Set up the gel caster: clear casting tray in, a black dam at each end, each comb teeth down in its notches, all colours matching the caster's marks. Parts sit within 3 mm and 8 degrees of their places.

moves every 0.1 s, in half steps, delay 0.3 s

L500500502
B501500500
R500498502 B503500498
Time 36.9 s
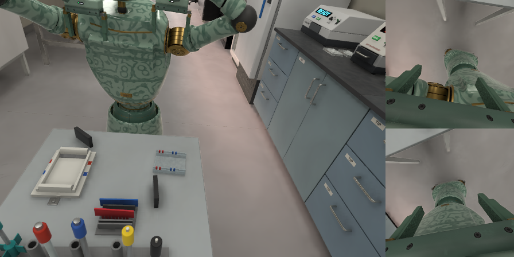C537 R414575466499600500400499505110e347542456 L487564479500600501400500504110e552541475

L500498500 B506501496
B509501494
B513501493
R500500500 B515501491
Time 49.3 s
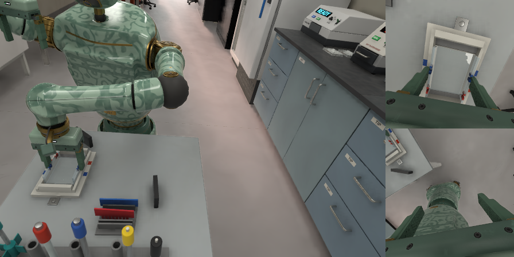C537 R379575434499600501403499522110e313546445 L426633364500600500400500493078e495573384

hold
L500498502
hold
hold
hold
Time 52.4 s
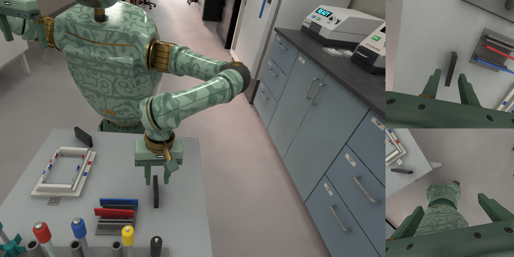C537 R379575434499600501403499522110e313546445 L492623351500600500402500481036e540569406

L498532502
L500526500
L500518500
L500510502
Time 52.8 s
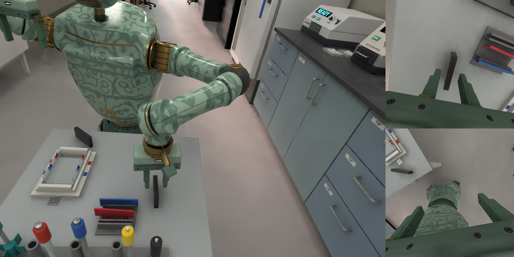C537 R379575434499600501403499522110e313546445 L492628351500600500402500481036e540571405

L500504502
hold
hold
L500498500500500500473
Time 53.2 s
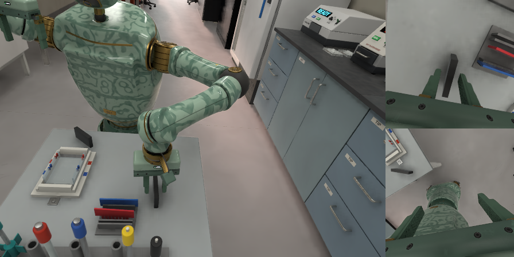C537 R379575434499600501403499522110e313546445 L492633351500600500402500481036e540573405

hold
hold
hold
hold
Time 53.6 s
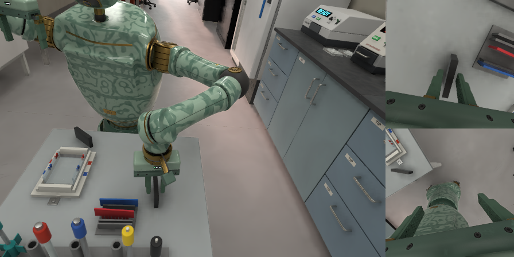C537 R379575434499600501403499522110e313546445 L492633351500600500402500481013e540573405

L500498502500500500497
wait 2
L500492502
L498482502
L494464503500496500500
L487448506500492500500
L469440514498480500500
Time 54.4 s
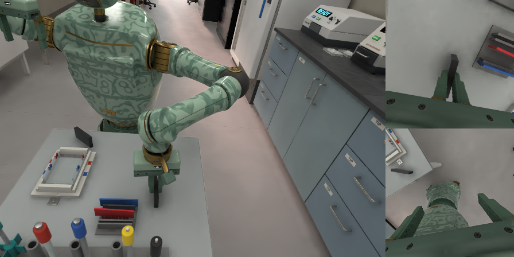C537 R379575434499600501403499522110e313546445 L492632351500600500402500481011e540572405

L448446522498468500500
L423462533500454500500
L404478541500440502500
L395492546500432502500
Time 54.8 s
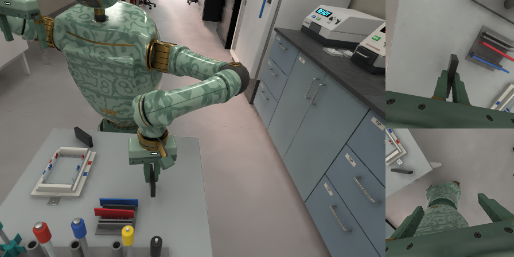C537 R379574434499600501403499522110e313546445 L487622353500600499404500471011e539569405

L389498547500430502500
L385500549500428502500
L387500549500428502500
L387500549500428502500
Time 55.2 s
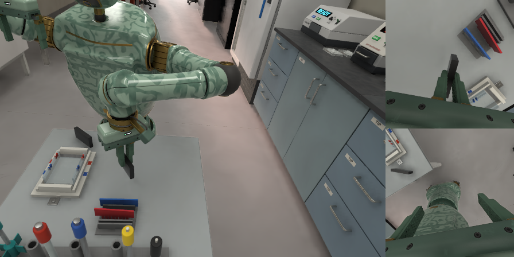C537 R379575434499600501403499522110e313546445 L467618361501600499426500433011e531567399

L389498547500430502500
L396500544500436502500
L412500536500444502500
L437504527500458502500
